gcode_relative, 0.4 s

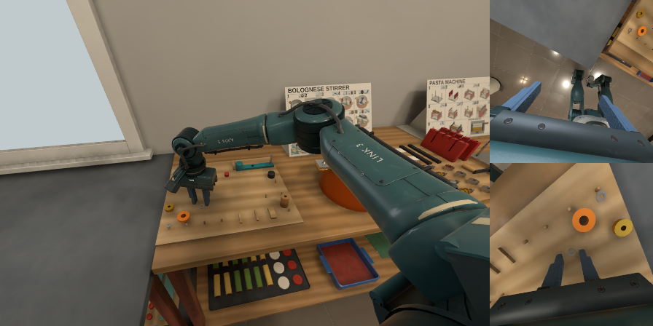R 536 -75 36, 0 -1 -100, 57 82 -1, 31. L 291 248 310, 0 0 -100, 0 -100 0, 110. Base. Head -24 36. Camera 109 -35 477, 74 -33 -59, -41 -91 0

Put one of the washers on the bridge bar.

T1 G91 G1 X0.1 Y0.1 Z-14.1
